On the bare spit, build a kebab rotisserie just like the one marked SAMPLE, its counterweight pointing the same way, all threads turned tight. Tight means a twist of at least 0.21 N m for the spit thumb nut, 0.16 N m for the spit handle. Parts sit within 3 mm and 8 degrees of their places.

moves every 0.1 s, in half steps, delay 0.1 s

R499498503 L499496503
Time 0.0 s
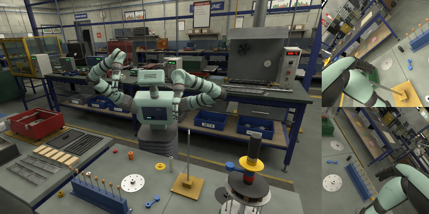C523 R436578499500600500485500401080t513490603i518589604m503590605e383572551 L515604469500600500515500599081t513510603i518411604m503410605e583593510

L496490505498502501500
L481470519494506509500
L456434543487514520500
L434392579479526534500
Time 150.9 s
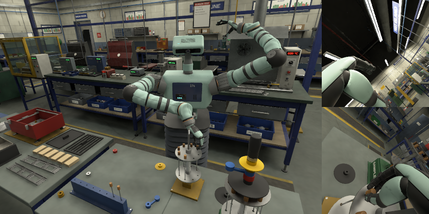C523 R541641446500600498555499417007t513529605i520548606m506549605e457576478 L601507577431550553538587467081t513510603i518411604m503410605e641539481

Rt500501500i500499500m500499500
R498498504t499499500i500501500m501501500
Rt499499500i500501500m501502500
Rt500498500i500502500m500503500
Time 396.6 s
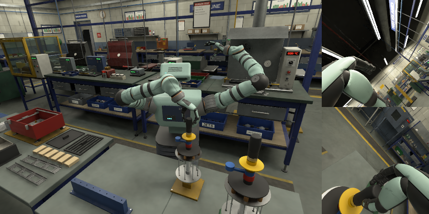C523 R529602442499600500589501455028t512518605i520559606m505559606e446583480 L585539585431550553538587467081t513510603i518411604m503410605e629571489

Rt502513497i499494498m500492497
Rt503527491i498489496m500487494
Rt503530489i498489496m499486493
hold
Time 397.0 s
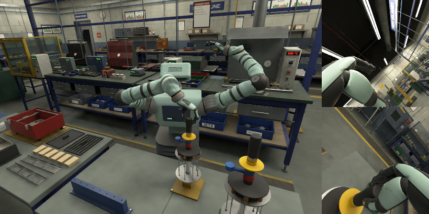C523 R529602442500600500589500455023t513520604i519554604m505557605e446583480 L585539585431550553538587467081t513510603i518411604m503410605e629571489

Rt503530489i499489497m499484494
Rt503531488i499488496m500483493
Rt504532486i498487495m500482492
Rt503530488i498488496m501483493
R498498501500504500500t502526491i499491497m501485494
R498498501500522500500t502524491i499492497m500486494
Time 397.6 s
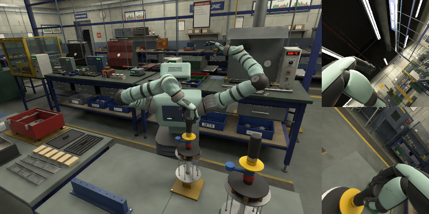C523 R529601442500600500589500455022t512521604i520554605m504557605e446583480 L584539585431550553538587467081t513510603i518411604m503410605e629571489

R499498503500540500500t502523493i499493498m499487495
R498498501500548500500t503521493m499487495
R497498499500550500500t505521494i499495499
R496498500498552501500t508520494
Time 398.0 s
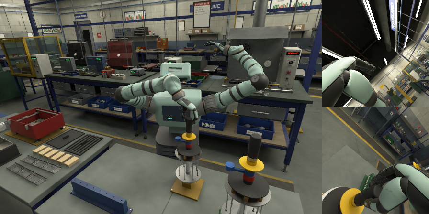C523 R530601442500600500576500435022t508521604i520553604m506558606e446578483 L585539585431550553538587467081t513510603i518411604m503410605e629571489

R494498499498552501500
R494496499500552500500t511519495i498497499
R493496500500548500500
R490498499498532501500t509517495i499499499m499486495
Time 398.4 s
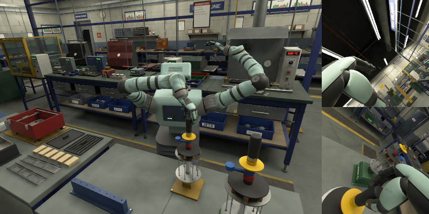C523 R530601442500600501546501411020t509522604i520551604m506559606e450569488 L585540585431550553537587467081t513510603i518411604m503410605e629571489

Rt504513496
Rt499510497i500499500m498484494
hold
R487498498500504500500t497510497
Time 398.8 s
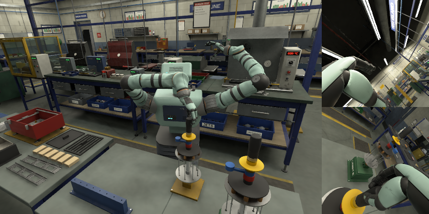C523 R531601442500600500534500406015t517527603i520551604m507559606e452566490 L585540585431550553537587467081t513510603i518411604m503410605e629571489

R486498500500518500500m498486495
R486498500501534502500t497510497m499488495
R486498500501542502500t499511496m499488496
R484498501498542501500
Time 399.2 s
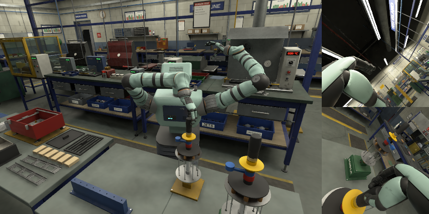C523 R531601442500600501522500402015t515527603i519550604m507560606e455563492 L585540585431550553537587467081t513510603i518411604m503410605e629571489

R481498500498526501500t501510497m498488496
R481498500t500508497
hold
Rt499508497m497488496
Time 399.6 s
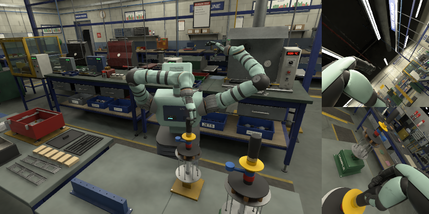C523 R531601442500600500504500400014t515528603i520550604m508560606e459560494 L585540585431550553537587467081t513510603i518411604m503410605e629571489

R492498503500500500500t499508498i499500500
hold
hold
hold
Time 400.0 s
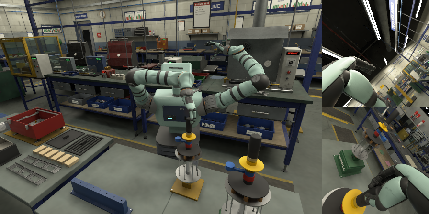C523 R531601442501600500504500400015t514527603i519550604m507560606e459560494 L585540585431550553538587467081t513510603i518411604m503410605e629571489

R496496505500500500500
hold
hold
R495498503
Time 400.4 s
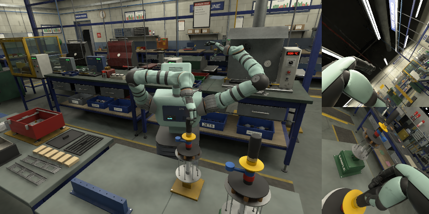C523 R532601442501600500504500400014t514528603i519550604m506560606e460560494 L585539585431550553538587467081t513510603i518411604m503410605e629571489

R498496504500500500500
Rt500510497i500497499m499486496
Ri500498499
hold
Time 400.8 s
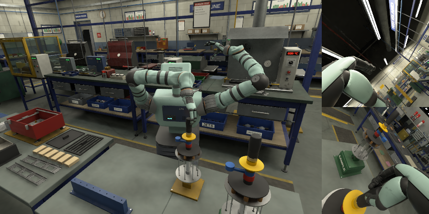C523 R532601442501600500504500400013t514528603i519549604m506560606e460560494 L585539585431550553538587467081t513510603i518411604m503410605e629571489

Rt500510497
Rt500506498m499492498
Rt500501500m500499500
Rt500499500i500501500m500501500
Rt500498500i500502500m500501499
Rt500498500i500503500m500501499
Rt500497500i500503500m500502499
Rt499491500i500512501m499506499
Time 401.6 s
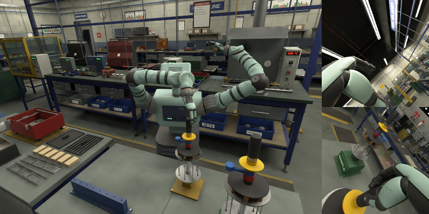C523 R532601442501600500504500400018t514526603i519551603m507562606e460560494 L585539585431550553538587467081t513510603i518411604m503410605e629571489

Rt499490501i501515502m499505499
Rt499492501i501511502m499501500
Rt499495501i500504501m500498500
Rm500498500
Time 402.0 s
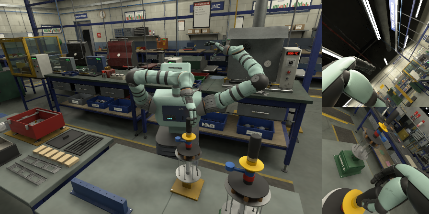C523 R532601442501600500504500400036t513516604i520565605m506566606e460560494 L584539585431550553538587467081t513510603i518411604m503410605e629571489

hold
Rt500499500
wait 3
R479498501501502502500
R461500498
R471500499501502502500
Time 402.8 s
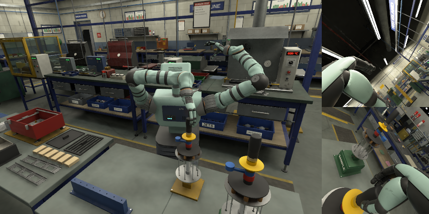C523 R530601442501600500503500400038t513514605i520565605m506565606e459560494 L585539585431550553538587467081t513510603i518411604m503410605e629571489

hold
R499496503
hold
hold
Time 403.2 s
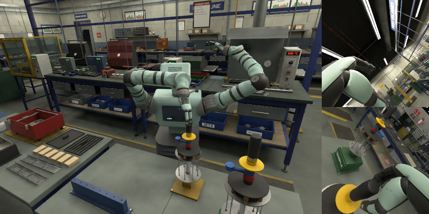C523 R527602441500600501503501400038t513514605i520565605m506565606e457560495 L584539585431550553538587467081t513510603i518411604m503410605e629571489

hold
R495474503
R495452503
R493434504
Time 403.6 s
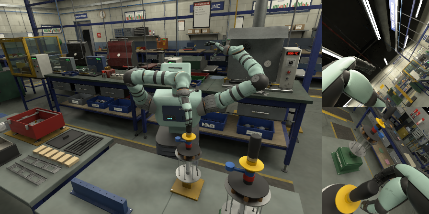C523 R526600441500600501503501400038t513514605i520565605m506565606e457559495 L584539585431550553538587467081t513510603i518411604m503410605e629571489

R483428503t500497500i500503500m500502500
R453450501t500492500i500508500m500508500
R423478501t500487500i500513500m500513500
R407492501t500483500i500516500m500516500
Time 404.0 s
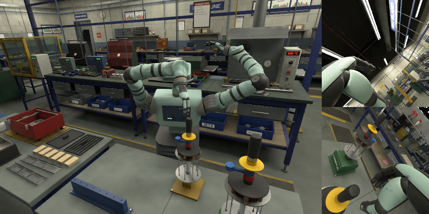C523 R522587441500600501503501400044t513511605i520568605m506568606e455557498 L585540585431550553537587467081t513510603i518411604m503410605e629571489

R404496501t500482498i500516499m500517499
R406498500t500488498
R411498501i500505499
R426496501
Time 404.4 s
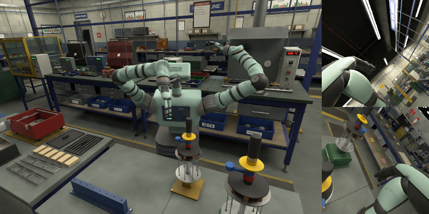C523 R501587440500600500503500400080t513492604i520588605m506587605e438559502 L584539585431550553538587467081t513510603i518411604m503410605e629571489

R444498501
R469498503
hold
hold
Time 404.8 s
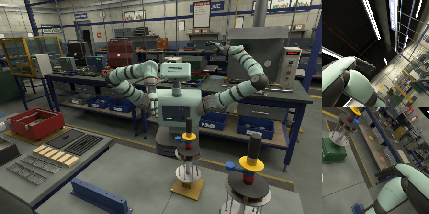C523 R489587440500600500503500400080t513489603i520589604m506589605e429562505 L584539585431550553538587467081t513510603i518411604m503410605e629571489

R501496502
hold
hold
hold
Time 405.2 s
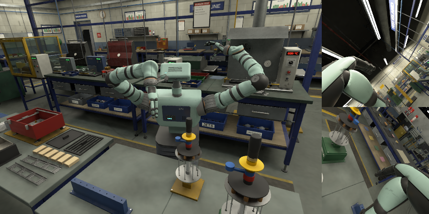C523 R489586440500600501503501400080t513489603i520589604m506589605e429562505 L585539585431550553538587467081t513510603i518411604m503410605e629571489

hold
hold
hold
hold
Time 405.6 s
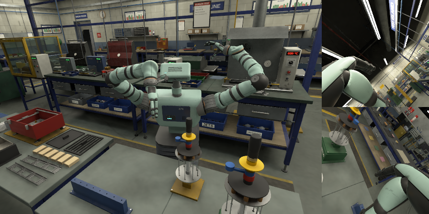C523 R489586440500600501503501400080t513489603i520589604m506589605e429562505 L584539585431550553538587467081t513510603i518411604m503410605e629571489

hold
hold
hold
hold
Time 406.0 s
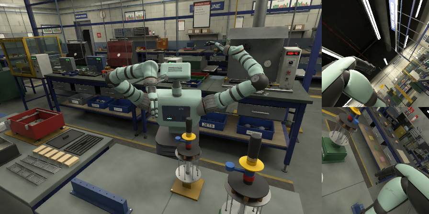C523 R489586440500600501503501400080t513489603i520589604m506589605e429562505 L584539585431550553538587467081t513510603i518411604m503410605e629571489

done
